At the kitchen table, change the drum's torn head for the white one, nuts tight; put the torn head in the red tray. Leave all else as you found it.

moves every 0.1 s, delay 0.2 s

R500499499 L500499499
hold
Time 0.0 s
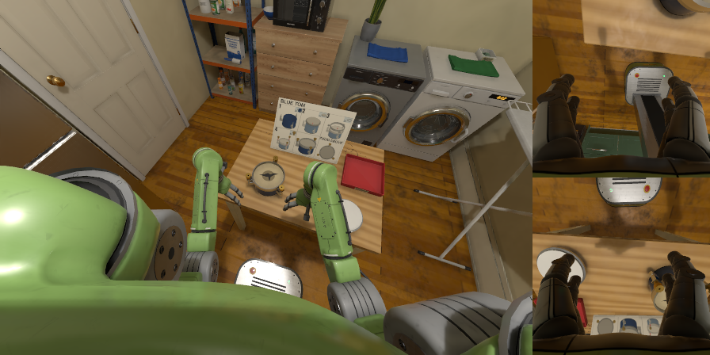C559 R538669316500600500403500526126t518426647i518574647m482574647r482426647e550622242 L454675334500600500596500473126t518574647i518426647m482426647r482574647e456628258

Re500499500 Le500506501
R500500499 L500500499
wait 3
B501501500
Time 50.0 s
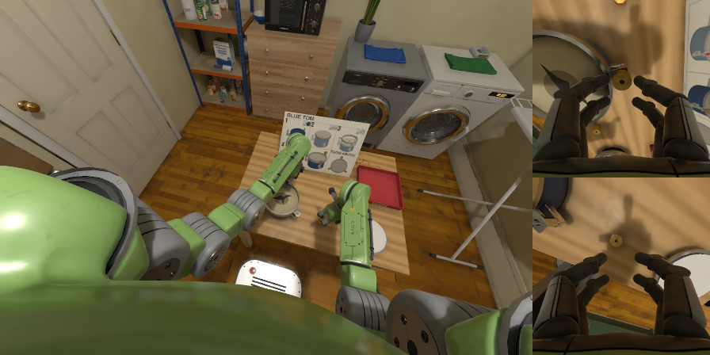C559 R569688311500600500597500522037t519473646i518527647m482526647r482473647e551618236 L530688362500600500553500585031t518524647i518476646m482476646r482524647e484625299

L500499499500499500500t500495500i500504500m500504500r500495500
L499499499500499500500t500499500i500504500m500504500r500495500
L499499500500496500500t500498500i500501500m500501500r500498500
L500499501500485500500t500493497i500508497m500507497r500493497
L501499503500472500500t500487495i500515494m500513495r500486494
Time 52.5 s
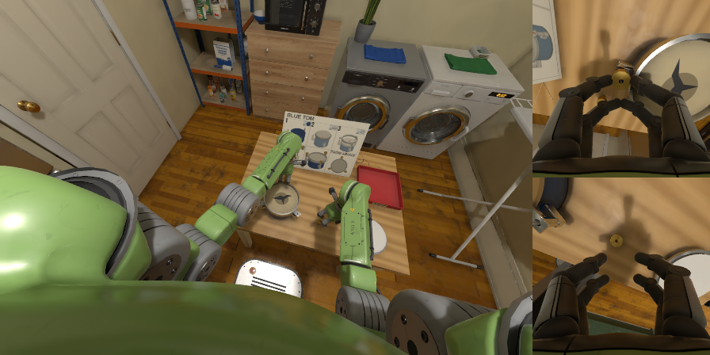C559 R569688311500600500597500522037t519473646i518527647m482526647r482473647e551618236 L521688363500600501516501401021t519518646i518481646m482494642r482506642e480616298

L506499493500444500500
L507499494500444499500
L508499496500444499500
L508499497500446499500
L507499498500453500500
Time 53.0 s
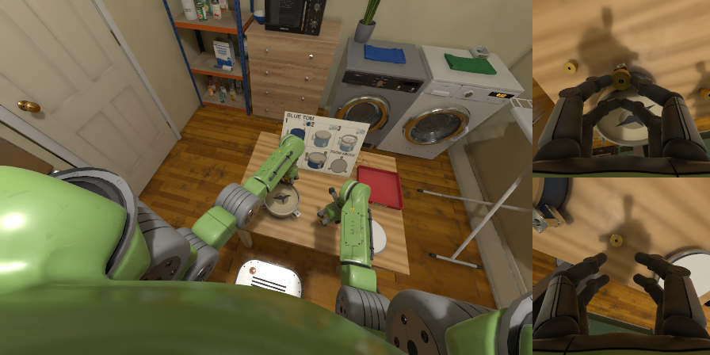C559 R569688312500600500597500522037t519473646i518527647m482526647r482473647e551618237 L524688360500600501593500462021t519518646i518481646m482494642r482506642e481612297

L505499500500464500500i501520491
L503499500500479500500i501520491
Li501520491
Li501520492
Li501520492
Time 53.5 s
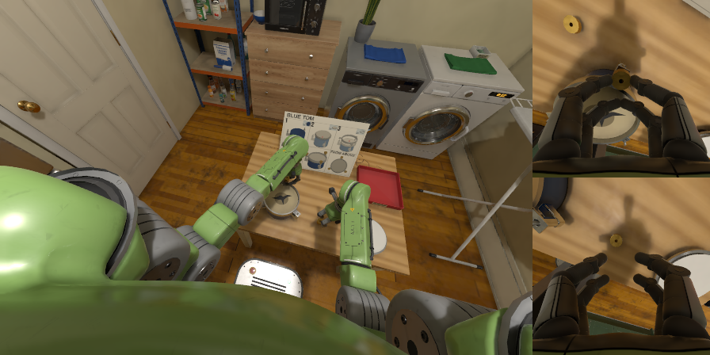C559 R569688311500600500597500522037t519473646i518527647m482526647r482473647e551618237 L527688360499600500599500516021t519518646i518481646m482494642r482506642e483609298

Lt500489496i501516494m500505498r500495498
L499499500500501499500t500496499i500505499m500502500r500498500
L499499500500503499500t500501500i500499500m500499500r500501500
L498499499500507500500t500501500i500499500m500499500r500501500
L497499499500513500500t500502500i500499500m500498500r500502500
L495499500500525500500t500502500i500498500m500498500r500502500
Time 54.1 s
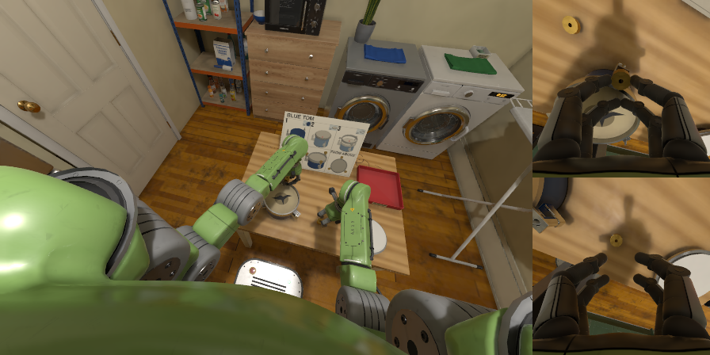C559 R569688311500600500597500522037t519473646i518527647m482526647r482473647e551618237 L527688360500600500599500510024t519519647i518479647m482492643r482507642e482609298

L493500500501536500500t500505500i500495500m500492501r500508501
L492500501501546500500i500495500m500488503r500513503
L492500502500554500500i500497500m500488503r500513503
L493499504500558500500i500500499m500491503r500510503
L494499506501558500500i500501500m500494502
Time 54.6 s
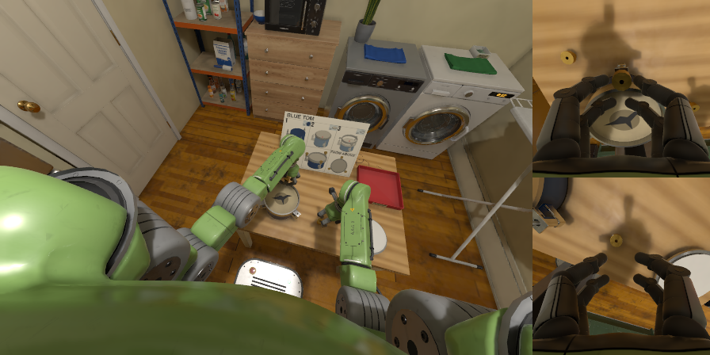C559 R569688311500600500597500522037t519473646i518527647m482526647r482473647e551618237 L523688361501600500583500444034t519525647i518474647m482481645r482518645e481612297

L495499507501557500500m500496501r500503501
L496500507500558500500r500502500
L499499508500558500500
Re500499501 L501499508501558500500r500501500e503506508
L502499508501557500500
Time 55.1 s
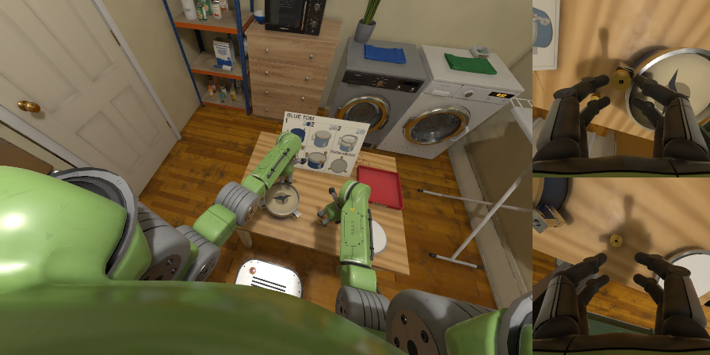C559 R569688311500600500597500522037t519473646i518527647m482526647r482473647e551618236 L522688365501600500491500400034t519525647i518475647m482475647r482524646e480614300

L503500506501557500500
L506498506501558500500
L507499504500558500500
L508499503501558500500
L508499500501557500500
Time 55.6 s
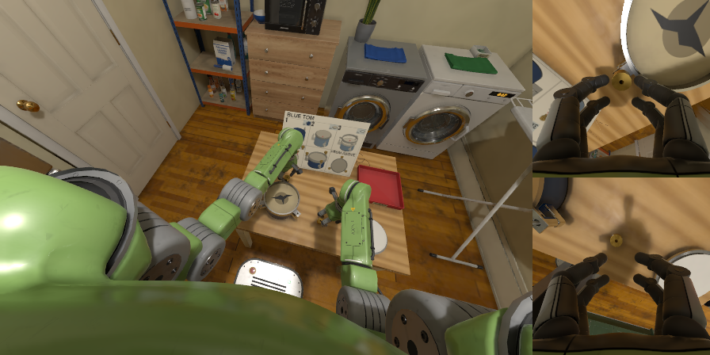C559 R569687311500600500597500522037t519473646i518527647m482526647r482473647e551617236 L524687368501600500408501460033t519525647i518475647m482475647r482525646e483615304

L508499498501558500500
L508499497501558500500
L507499495501558500500
L506499494501558500500
L504499492501558500500
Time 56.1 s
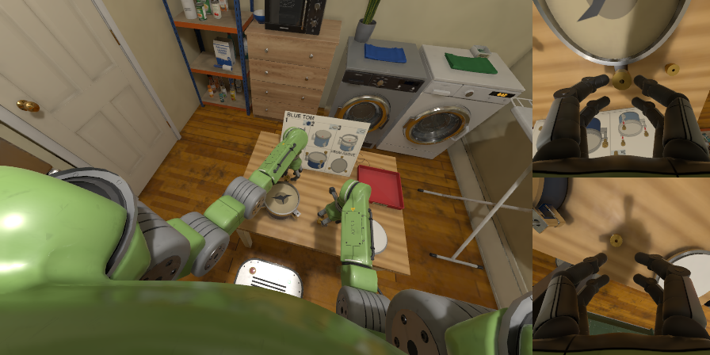C559 R569687311500600500597500522037t519473646i518527647m482526647r482473647e551617236 L529687368501600500420501560033t519525647i518475647m482475647r482525646e485616304

L503500491500557500500
L501500490500557500500
L499499491501558500500
L497499491501558500500
L496499491501556500500
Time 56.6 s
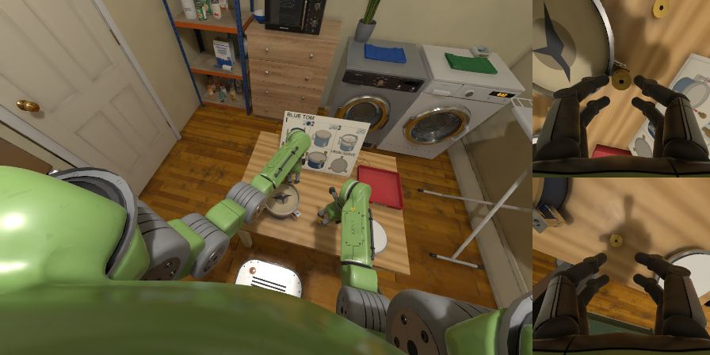C559 R569687311500600500597500522037t519473646i518527647m482526647r482473647e551617236 L530687364501600500514500599033t519525647i518475647m482475647r482525646e485620301

L496500492500548500500
L496500495500537500500
L497500497500520500500
L498500499500507500500
hold
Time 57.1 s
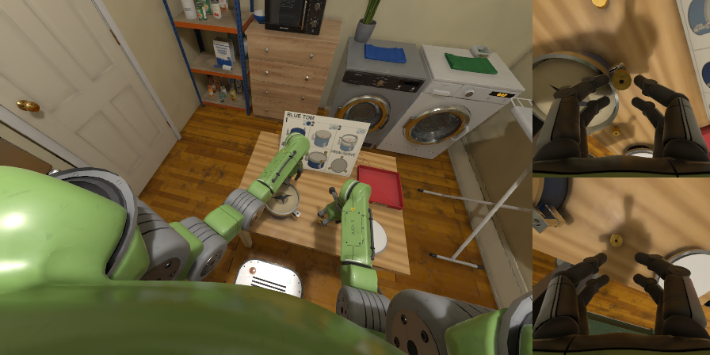C559 R569687311500600500597500522037t519473646i518527647m482526647r482473647e551617236 L529687361501600500578499563033t519525647i518475647m482475647r482525646e483623298

hold
L500499498t500497500i500503500m500503500r500498500
L500499498500499500500t500495500i500505500m500506500r500496500
Lt500495500i500505500r500496500
L500499499500499500500t500495500i500505500m500506500r500496500
Lt500499500i500505500m500505500r500496500
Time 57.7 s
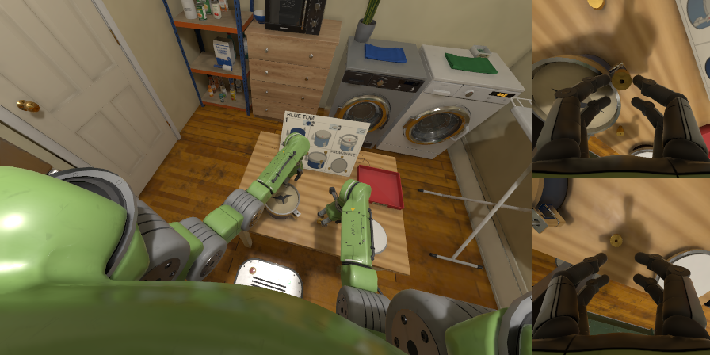C559 R569687311500600500597500522037t519473646i518527647m482526647r482473647e551617236 L529687361501600500578500562027t519521647i518478647m482479647r482522646e483623298

L499499500501496500500i500501500r500496501
L500499501501485500500t500496498i500505498m500504498r500497499
L502500502500472500500t500490496i500512495m500511495r500491496
L503500504500459500500t500485495i500518493m500517493r500484493
L503499506500449500500t500484494i500519492m500515493r500485493
